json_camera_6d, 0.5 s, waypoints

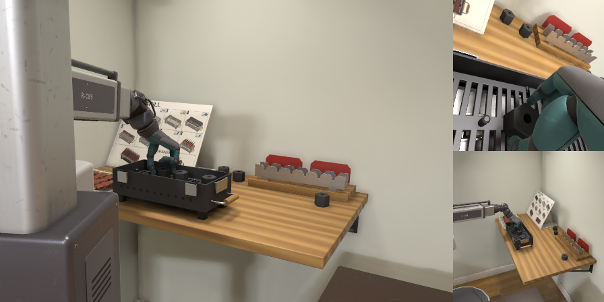R -190 59 1303, -6 98 20, 84 -6 54, 28, tips 15 14 122, 15 81 123, 7 35 85, -8 31 78, -18 32 70. Base. Camera 427, 3 -98 -20
{"arm": {"position": [-0.190, 0.059, 1.303], "rotation": [-0.540, -0.201, 0.817, 0.839, -0.056, 0.541], "gripper": 0.028, "thumb": [0.015, 0.014, 0.122], "index": [0.015, 0.081, 0.123], "middle": [0.007, 0.035, 0.085], "ring": [-0.008, 0.031, 0.078], "little": [-0.018, 0.032, 0.070]}, "base": [0.000, 0.000, 0.000]}

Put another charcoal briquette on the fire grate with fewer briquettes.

{"arm": {"position": [-0.183, 0.026, 1.296], "rotation": [-0.540, -0.201, 0.817, 0.839, -0.056, 0.541], "gripper": 0.032, "thumb": [0.015, 0.013, 0.122], "index": [0.015, 0.083, 0.123], "middle": [0.006, 0.035, 0.086], "ring": [-0.008, 0.031, 0.077], "little": [-0.018, 0.032, 0.070]}, "base": [0.000, 0.000, 0.000]}
